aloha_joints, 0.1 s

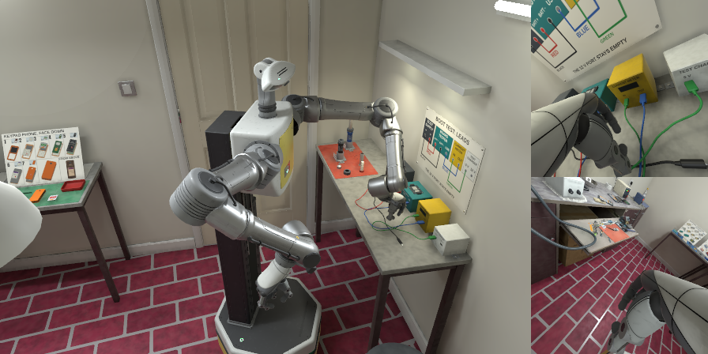R joints 52 117 -90 136 -102 77 -4, 205 -500 980, 14 8 -99, -77 -61 -16, 11, tips 17 31 122, 18 70 124, 7 47 80, -11 43 71. L joints 81 36 -103 99 -127 88 -37, 563 157 860, 5 2 -100, -61 -79 -4, 10, tips 17 -32 122, 18 -70 124, 7 -47 80, -11 -43 72. Torso joints 791. Base. Camera 416 -1202 1894, -26 81 -53, 96 27 -5
[1.418, 0.628, -1.804, 1.727, -2.214, 1.531, -0.648, 0.09, 0.017, -0.032, 0.122, 0.018, -0.070, 0.124, 0.007, -0.047, 0.080, -0.011, -0.043, 0.072, 0.901, 2.050, -1.566, 2.370, -1.776, 1.340, -0.063, 0.11, 0.017, 0.031, 0.122, 0.018, 0.070, 0.124, 0.007, 0.047, 0.080, -0.011, 0.043, 0.071, 0.791, 0.000, 0.000, 0.000]

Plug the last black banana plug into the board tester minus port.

[1.424, 0.561, -1.834, 1.716, -2.308, 1.443, -0.754, 0.09, 0.017, -0.032, 0.122, 0.018, -0.069, 0.124, 0.006, -0.047, 0.081, -0.011, -0.043, 0.072, 0.901, 2.050, -1.566, 2.370, -1.776, 1.339, -0.063, 0.11, 0.016, 0.031, 0.122, 0.018, 0.071, 0.124, 0.007, 0.047, 0.080, -0.011, 0.043, 0.071, 0.791, 0.000, 0.000, 0.000]
